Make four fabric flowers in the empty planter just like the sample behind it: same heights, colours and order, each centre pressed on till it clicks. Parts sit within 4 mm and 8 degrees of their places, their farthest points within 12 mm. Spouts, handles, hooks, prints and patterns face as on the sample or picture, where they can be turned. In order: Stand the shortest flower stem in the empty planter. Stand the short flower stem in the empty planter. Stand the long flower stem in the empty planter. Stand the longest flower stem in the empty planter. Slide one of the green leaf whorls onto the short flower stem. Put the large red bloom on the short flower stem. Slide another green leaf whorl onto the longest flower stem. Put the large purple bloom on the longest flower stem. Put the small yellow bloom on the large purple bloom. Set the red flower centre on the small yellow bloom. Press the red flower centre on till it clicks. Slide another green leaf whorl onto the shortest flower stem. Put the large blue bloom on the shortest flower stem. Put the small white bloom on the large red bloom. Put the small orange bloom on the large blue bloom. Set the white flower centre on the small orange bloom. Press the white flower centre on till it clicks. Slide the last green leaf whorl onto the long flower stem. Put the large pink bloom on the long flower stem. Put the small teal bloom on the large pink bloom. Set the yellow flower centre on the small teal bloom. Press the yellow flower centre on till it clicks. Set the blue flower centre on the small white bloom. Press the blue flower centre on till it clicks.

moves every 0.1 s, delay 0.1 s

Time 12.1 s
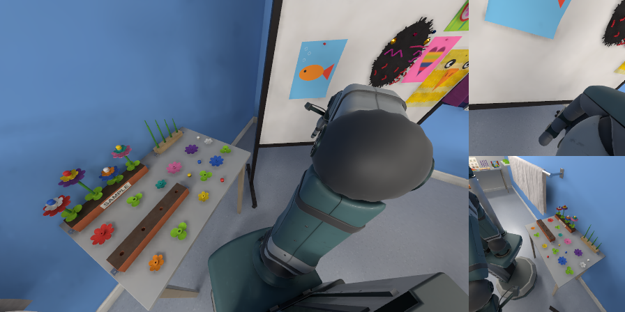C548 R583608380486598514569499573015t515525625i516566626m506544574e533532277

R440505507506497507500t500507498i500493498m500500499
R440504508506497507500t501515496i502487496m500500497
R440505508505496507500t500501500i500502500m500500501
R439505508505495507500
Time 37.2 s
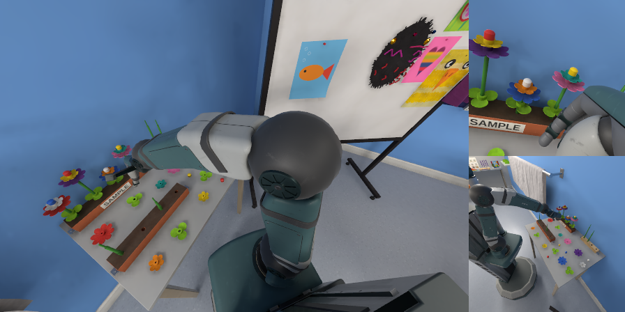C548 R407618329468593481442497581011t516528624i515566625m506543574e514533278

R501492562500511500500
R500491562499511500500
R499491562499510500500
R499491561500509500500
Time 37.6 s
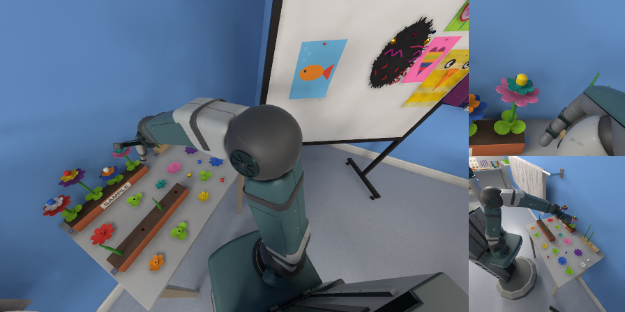C548 R406614353466593484454499589011t516528624i515566625m506543574e507536286

R499492561500509500500
R498491560500508500500
R497491560500508500500
R497491560500508500500
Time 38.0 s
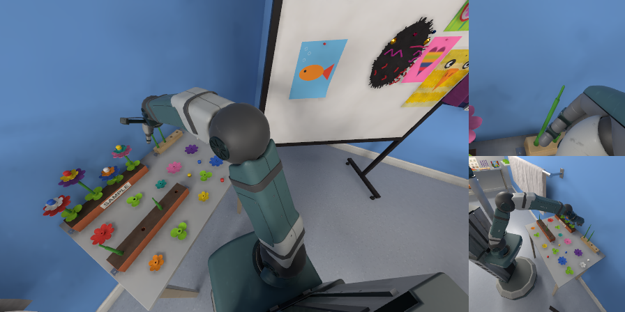C548 R405611377465593487465500594011t516528624i515566625m506543574e500541297

R497492560500507501500
R497493559500506501500
R497496550500505500500
R497500535501503500500
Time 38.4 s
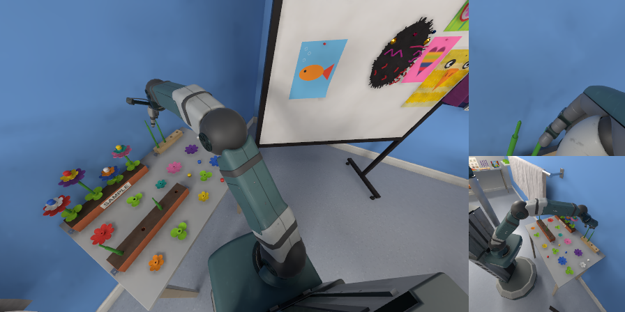C548 R403607401464593490474501597011t516528624i515566625m506543574e492552311

R499501520501502501500
R500501508
hold
hold
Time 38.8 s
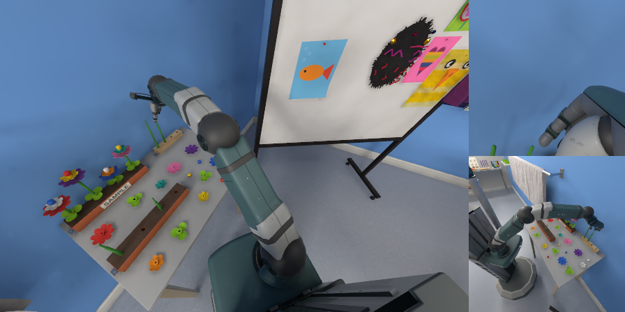C548 R402608408464593491477500597011t516528624i515566625m506543574e488559318

R500499500
R498500502
R495501506
R492504509
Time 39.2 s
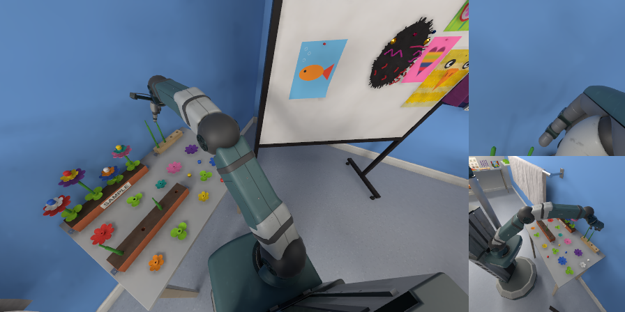C548 R402608409463593491477500597011t516528624i515566625m506543574e488559318

R492506509
R494510506
R497513502
R500519500
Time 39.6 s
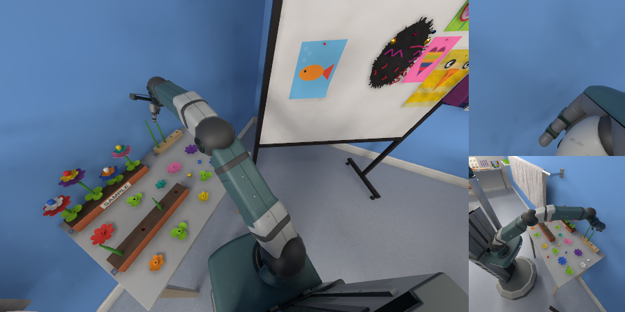C548 R399611412464593491477500597011t516528624i515566625m506543574e486564321

R501524500
R500525501
R500522500
R500515500
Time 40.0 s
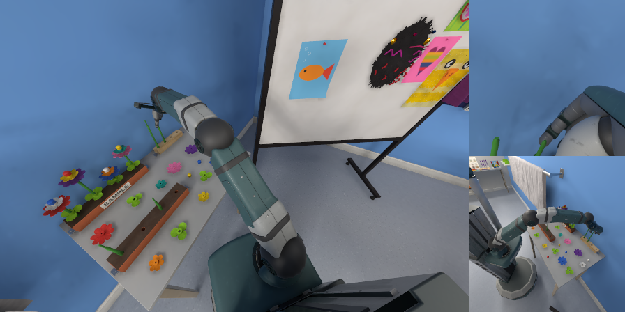C548 R399621412463593491477500597011t516528624i515566625m506543574e485565322

hold
hold
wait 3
Rt499505500i500495500
hold
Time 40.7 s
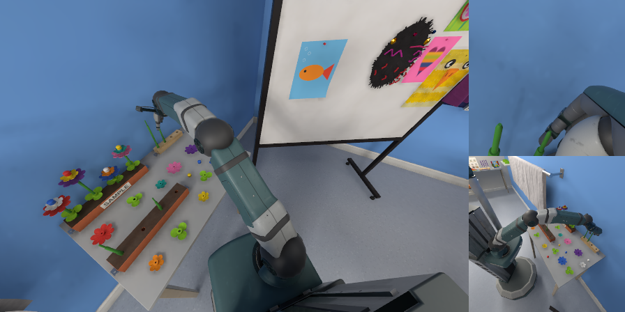C548 R399623412463593491477500597011t516528624i515566625m506543574e485565322

Rt500505500i501495500
Rt500505500i500495500
Rt500504500i500495500
Rt500504500i500495500
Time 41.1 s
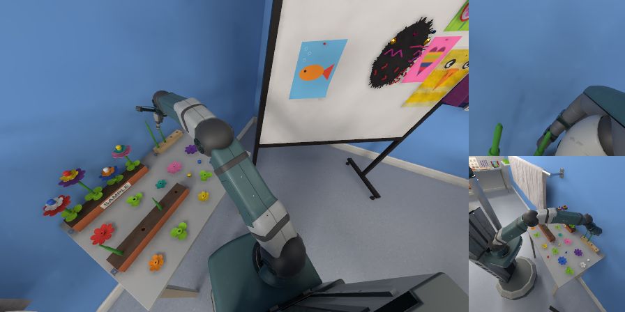C548 R399623412463593491477500597003t515534624i516560626m506543574e485565322

Rt500505500i501494500
Rt500501499i500498499
Rt500506498i501494498m500500499
R500501500t501511496i502489496m500500497
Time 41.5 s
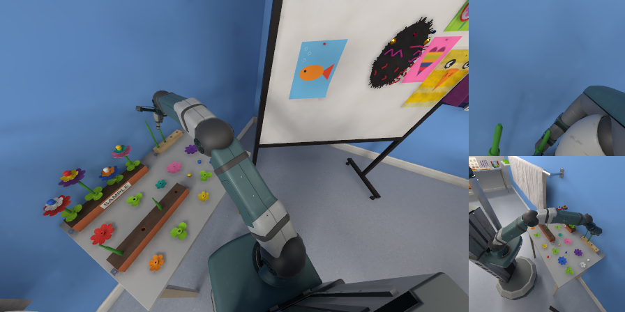C548 R399623412463593491477500597000t515536625i516556626m506543574e485565322

Rt501514495i502487495
Rm500500497
R500495500i502487495m500500497
R500487500t502513496m500500497
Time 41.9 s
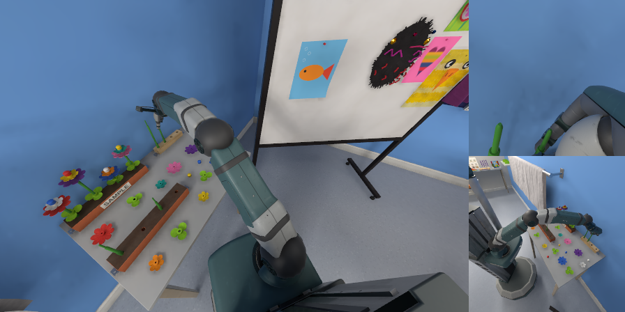C548 R399623412463593491477500597000t515537624i516555625m506544571e485565322

R501481498m500500497
R503480495
R508483485500499500500m500500497
R515487469
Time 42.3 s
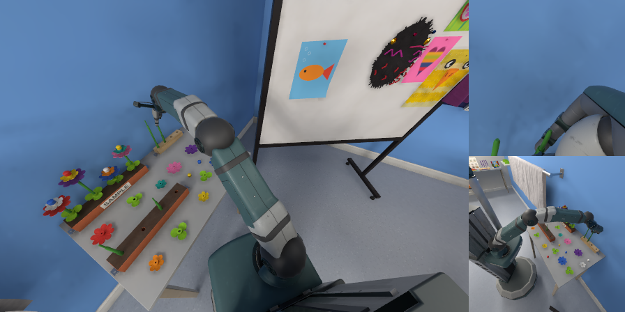C548 R399617411463593491477500597000t515537624i516555625m506544568e486564321

R522490456500498500500
R525492450500497500500m500500497
R526495448500497499500
R526496446499497499500
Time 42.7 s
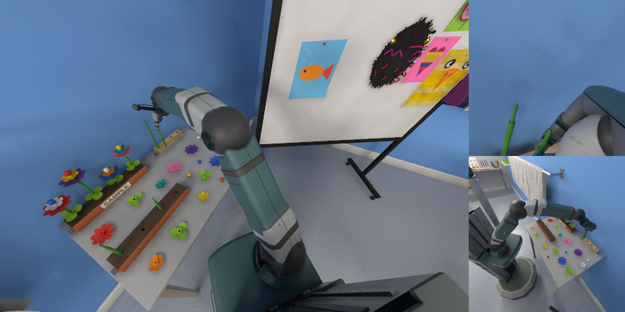C548 R407613396463593491474499597000t515537624i516555625m507544565e495549308

R527496445499497499500m500501499
R527496446499497499500
R526496447499496499500
R525496446500496500500
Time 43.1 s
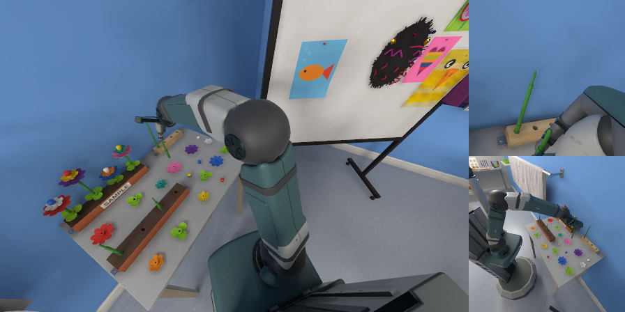C548 R418611374464593489470499595000t515537624i516555625m507545563e507537292

R525497445500496500500
R526497445499495499500
R525498446499495499500
R524499448499495499500
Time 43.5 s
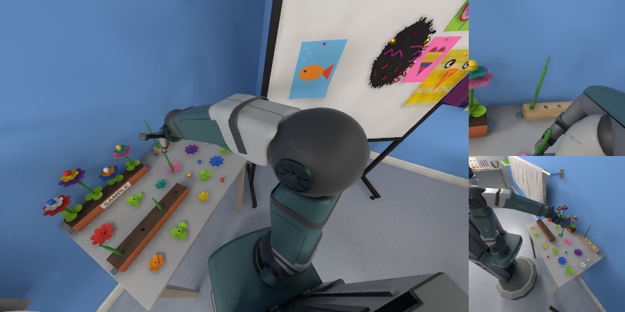C548 R429610352464593488465499594000t515537624i516555625m507545563e522532276

R521500455499495499500
R514501467499496499500
R507502480
R502501491
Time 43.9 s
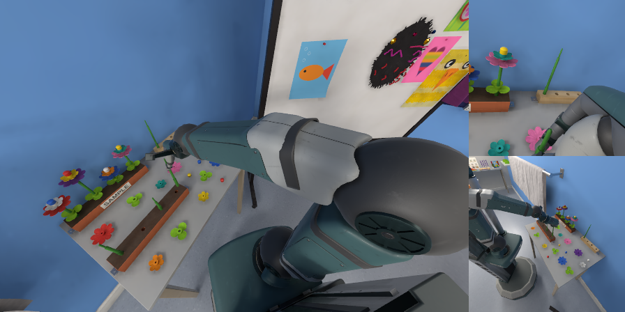C548 R438610334466593485459499591000t515537624i516555625m507545563e535532265

hold
hold
hold
hold
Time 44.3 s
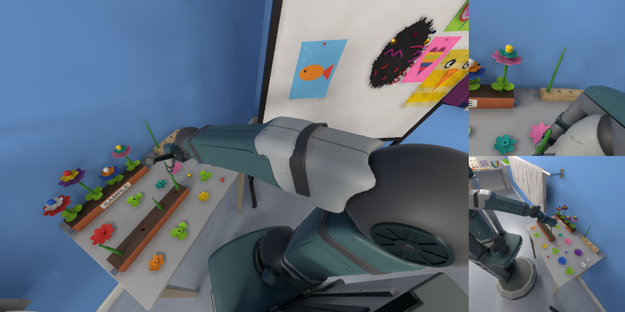C548 R439610332466593484458500591000t515537624i516555625m507545563e537532264

R497502499500499500500
R494505498501498501500
R493507497
R495508497501499501500
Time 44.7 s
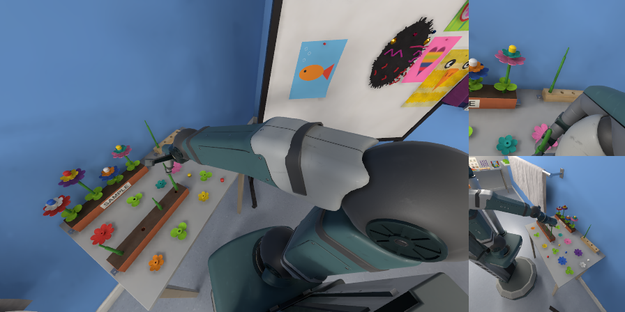C548 R437611331466593485457499590000t515537624i516555625m507545563e536532264

R498508498
R499507500
R500507500
R500508500
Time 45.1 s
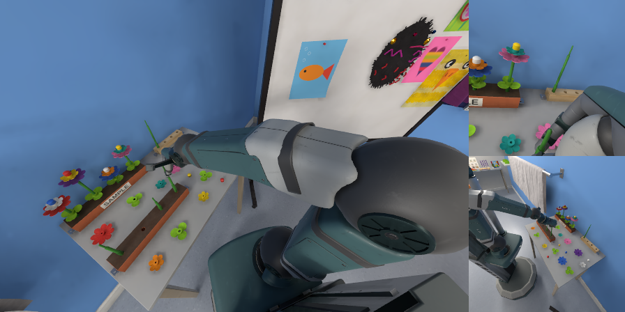C548 R436614331465592485456498590000t515537624i516555625m507545563e534532265

R500512500500500500500
R500515500
R500515500
R500512500t503513495
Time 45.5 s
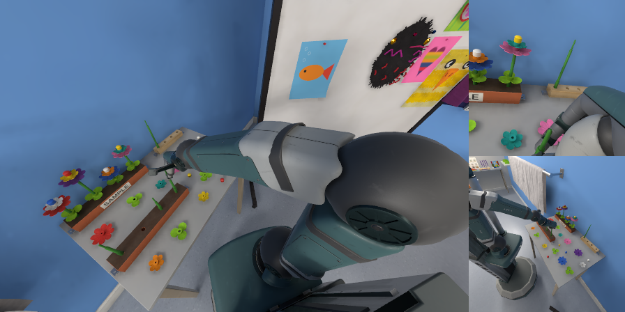C548 R436620331465592485456498590000t515537624i516555625m507545563e533531267

hold
R500502500
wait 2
Rt501507498i501494498
Rt499500500i500499500
Rt500498500i500502500
Rt500496500i499504500
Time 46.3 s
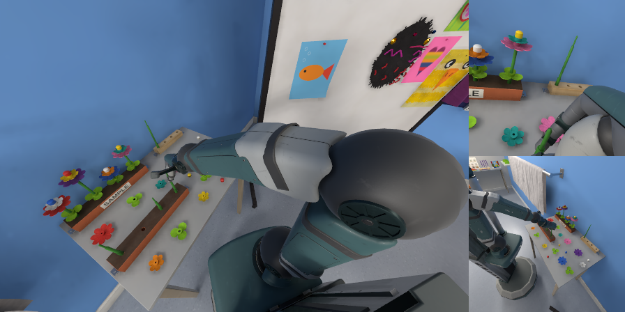C548 R436622331465592485456498590000t515536624i516556626m507545563e531531268

Rt500492500i499509500m500500502
Rt500491500i499510499m500501504
Rt500495500i500506500m500499507
Ri500502500m500499504
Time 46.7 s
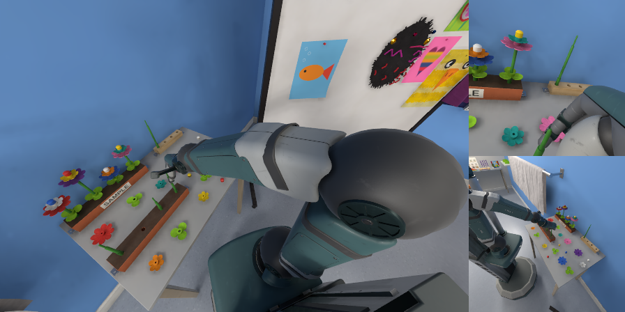C548 R436622331465592485456498590011t515529624i515565625m507545566e531531268

Rm500497505
Rm500499504
R500498500
R500496500
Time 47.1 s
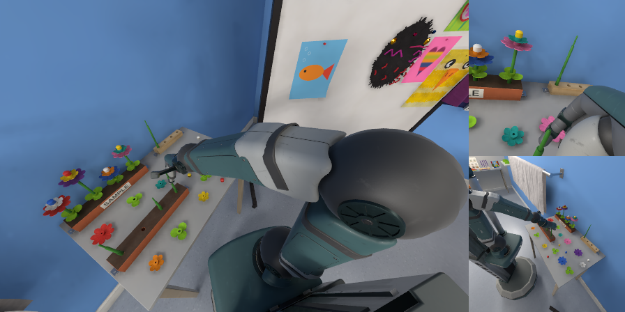C548 R436622331465592485456498590011t515528624i515566626m507543572e531531268

R500494500m499501502
R500492500
R500494500
R500497500
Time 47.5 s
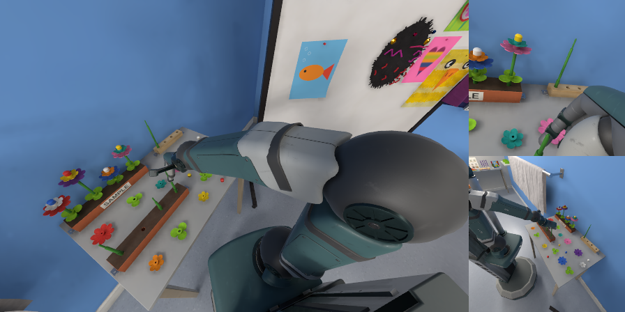C548 R436619331465592485456498590011t515528624i515566626m506544574e532531267

hold
hold
hold
R501499500
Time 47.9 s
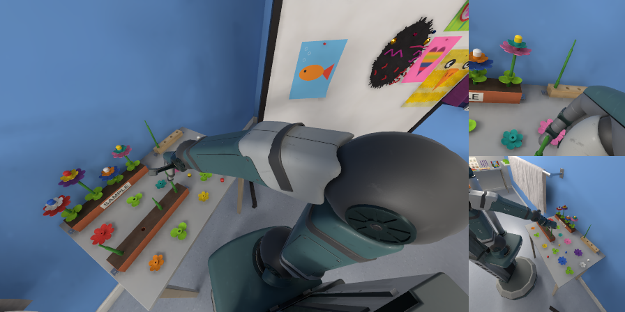C548 R436619331465592485456498590011t515528624i515566626m506544574e532531267

R501496500e500496500
R500491500e500491500
R500487500e499486500
R500483500e500482500
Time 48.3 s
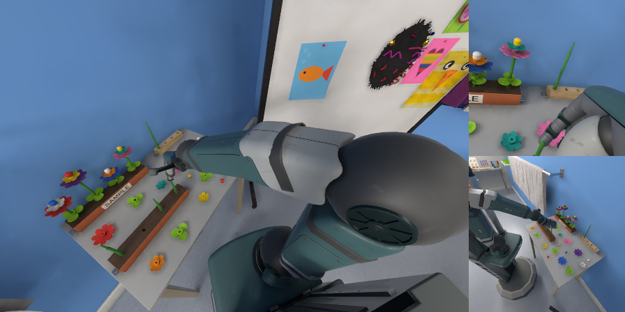C548 R436619331465592485456498590011t515528624i515566626m506544574e533532267

R500478500e500479500
R500474500e501478499
R500472500e502478498
R500475500e501478499
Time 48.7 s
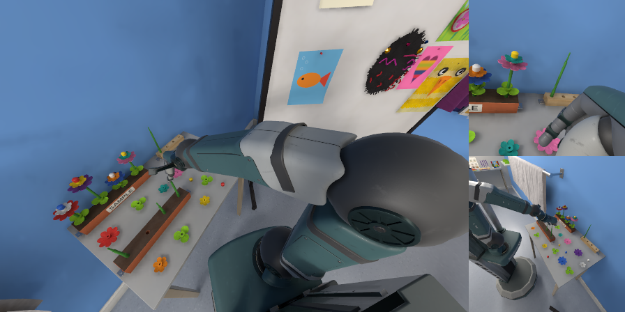C548 R436618331465592485456498590011t515528624i515566626m506544574e533533267

R500478500e500478500
R500480500e500478500
R500478500e500478500
R500477500e500478500
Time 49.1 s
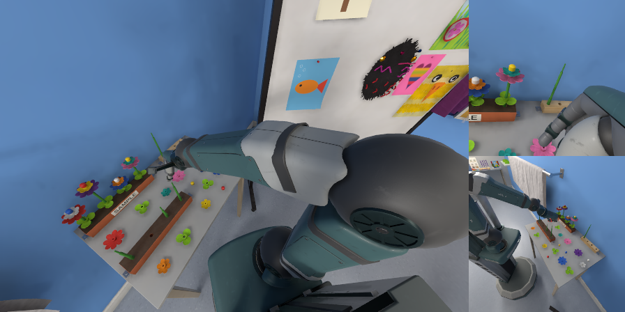C548 R436617331465592485456498590011t515528624i515566626m506544574e533533266

R500478500e500478500
R500478500e500478500
R500479500e500478500
R500480500e500478500
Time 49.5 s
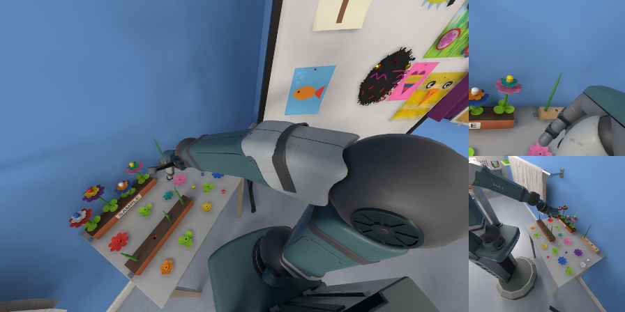C548 R436617331465592485456498590011t515528624i515566626m506544574e533533266

R500479500e500478500
R500478500e500478500
R500477500e500478500
R500479500e500478500
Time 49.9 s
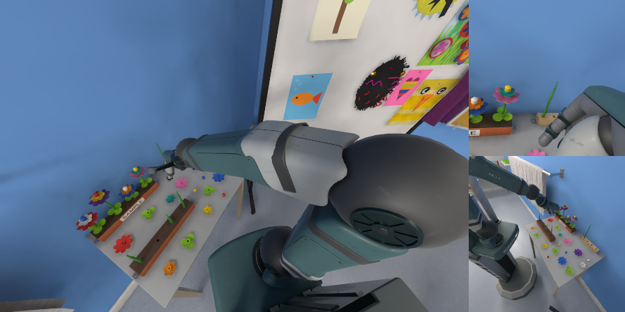C548 R436617331465592485456498590011t515528624i515566626m506544574e533533266

R500478500e500478500
R500478500e500478500
R500477500e500478500
R500478500e500478500
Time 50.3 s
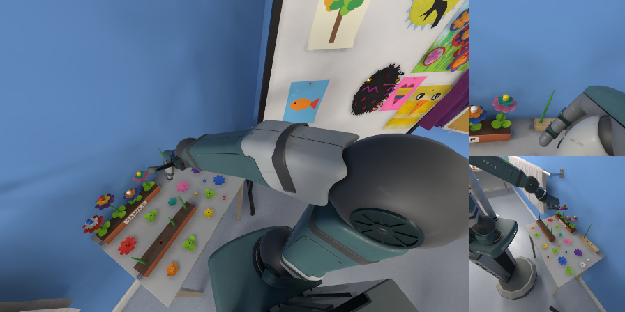C548 R436617331465592485456498590011t515528624i515566626m506544574e533533266

R500478500e500478500
R500479500e500478500
R500479500e500478500
R500479500e500478500
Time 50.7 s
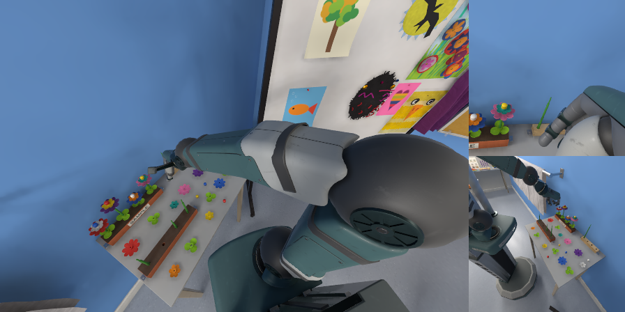C548 R436617331465592485456498590011t515528624i515566626m506544574e533533266

R500478500e500478500
R500479500e500478500
R500483500e499478501
R500488500e498481502
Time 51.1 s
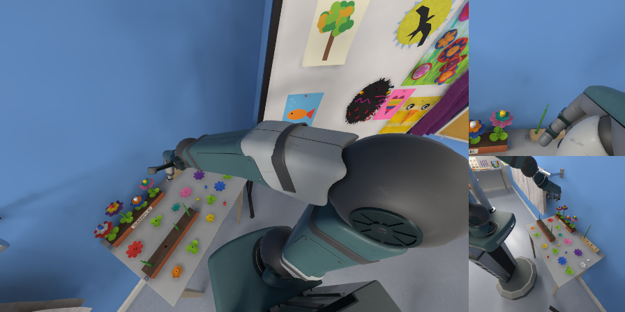C548 R436617331465592485456498590011t515528624i515566626m506544574e533533266

R500492500e499488501
hold
hold
R500500501
R496503507
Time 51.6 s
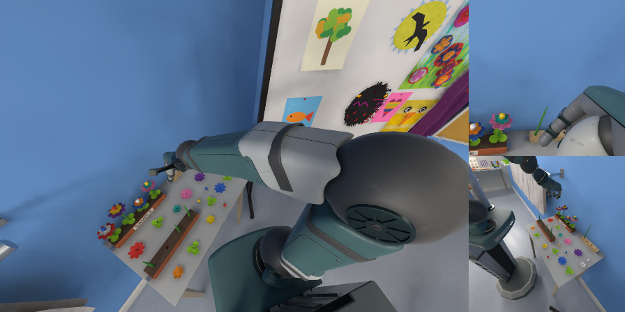C548 R436619331465592485456498590011t515528624i515566626m506544574e532531267

R492508515500501500500
R484516527500503500500
R478523537500504500500
R475528543500504500500
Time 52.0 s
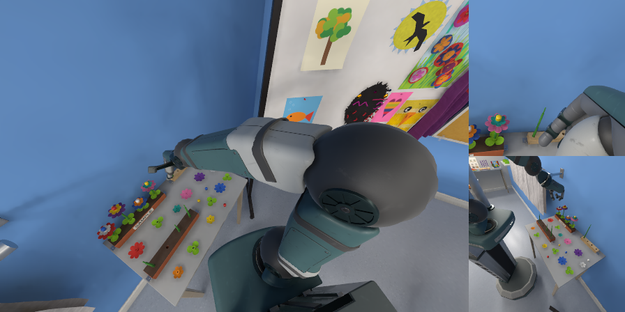C548 R433622337465593485458498591011t515528624i515566626m506544574e526531272

R475530545500504500500
R475530546500504500500
R475530545500504500500
R475531545
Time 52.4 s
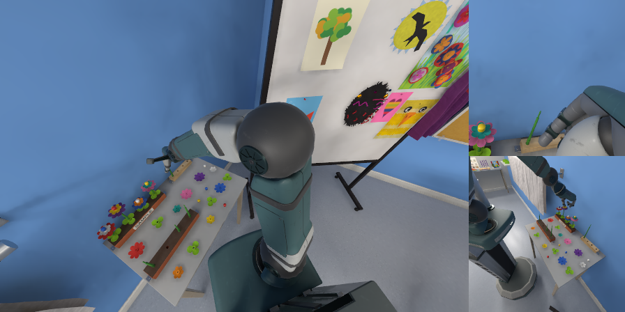C548 R422634354465593486462500593011t515528624i515566626m506544574e508536288

R476531545501503501500
R476531545501503501500
R476531546500503500500
R475532545500503500500
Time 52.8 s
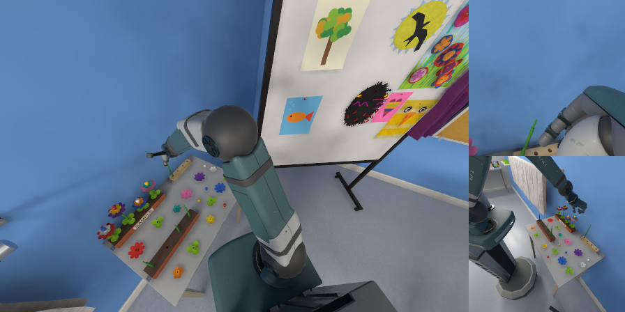C548 R412647372465593488466500594011t515528624i515566626m506544574e494546303

R475533544
R477534542501502501500
R479533540501502501500
R485527530
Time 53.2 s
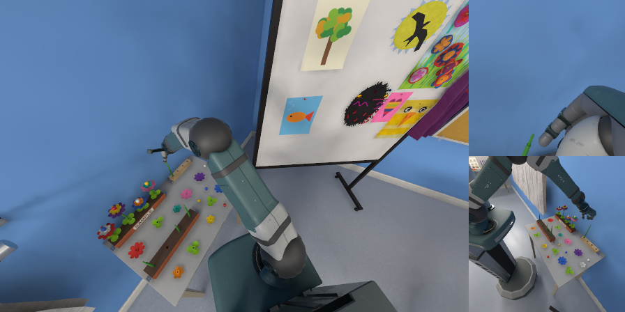C548 R401660389465593488469500595011t515528624i515566626m506544574e483563317

R491519518
R497509508
hold
R500500501
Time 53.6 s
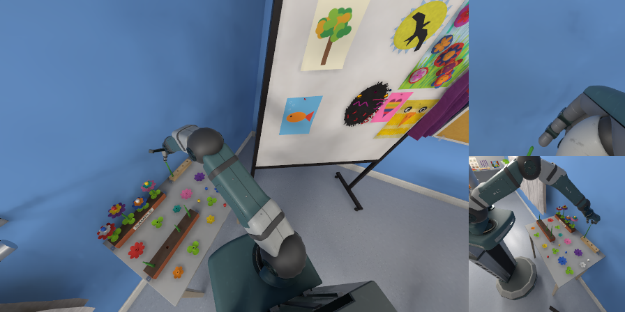C548 R397669397464593489470500595011t515528624i515566626m506544574e478573323

hold
R499500501
R497501503
R493503506
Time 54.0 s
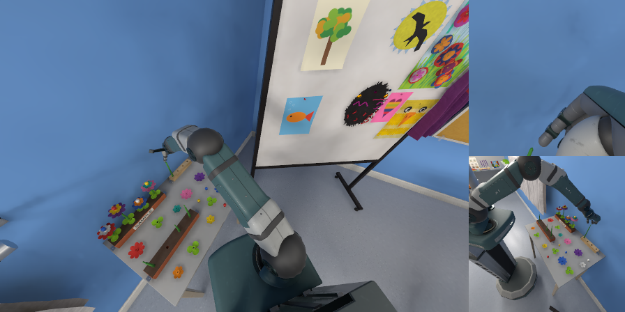C548 R396669398464593489470499596011t515528624i515566626m506544574e478574323

R492506508
R493509507
R496511504
R499515501
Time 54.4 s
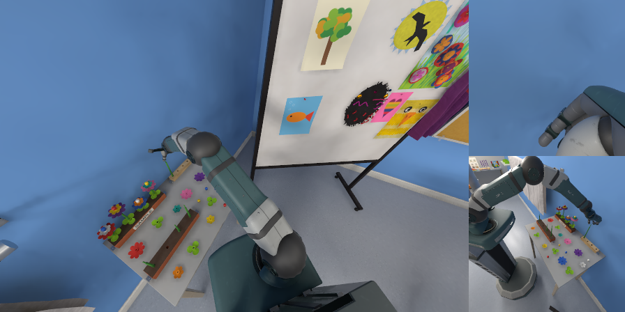C548 R393672401464593489470500595011t515528624i515566626m506544574e476578325

R500521500500500500500
R500526500
R500524500
R500519500
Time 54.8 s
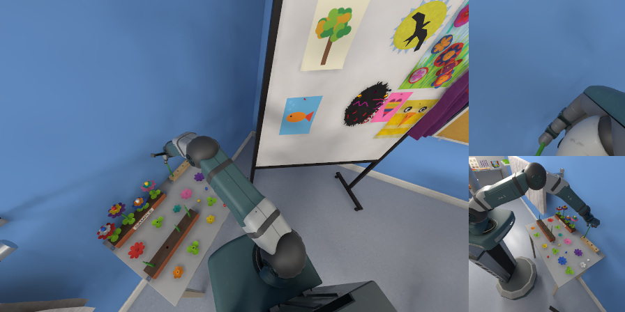C548 R393681401464593489470500595011t515528624i515566626m506544574e475584327

R501510500
R501504500
hold
hold
Rt500504500i500495500
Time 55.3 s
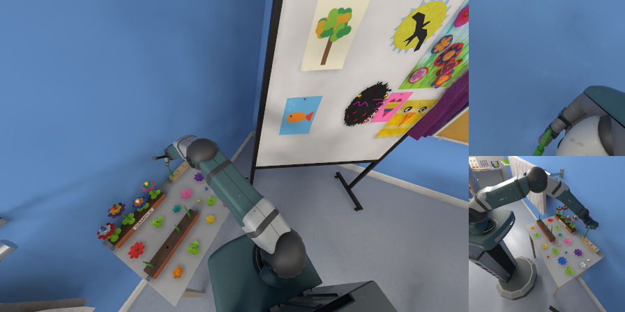C548 R393685401464593489470500595011t515528624i515566626m506544574e474587328

hold
Rt500504500i500494500
Rt500504500i501494500
Ri501494500
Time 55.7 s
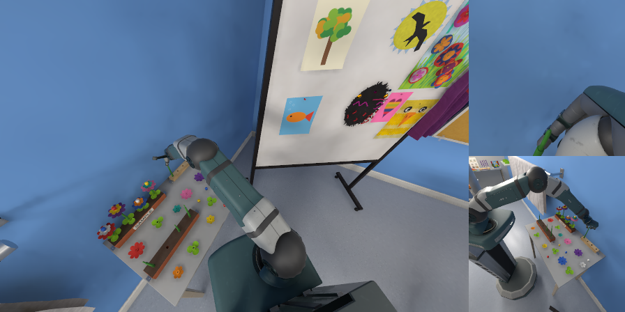C548 R393685401464593489470500595005t515532624i516560626m506544574e474587328

Rt500504500i501494500
Rt500504500i501494500
Rt499500500i500496500
Rt500504499i501494498m500500499
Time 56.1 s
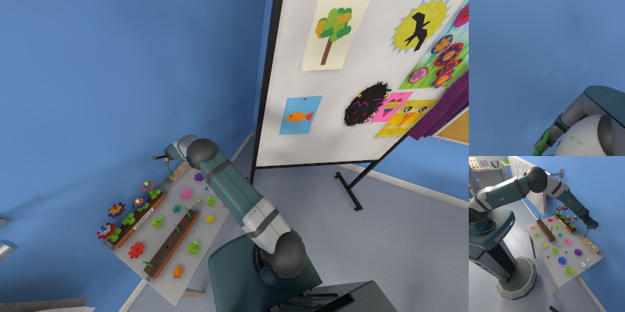C548 R393685401464593489470500595000t516535625i517555627m506544574e474587328

Rt501509497i502490496m501500497
Rt501514495i502488494
Rm500500497
R500495500t501514496i501487495m500500497
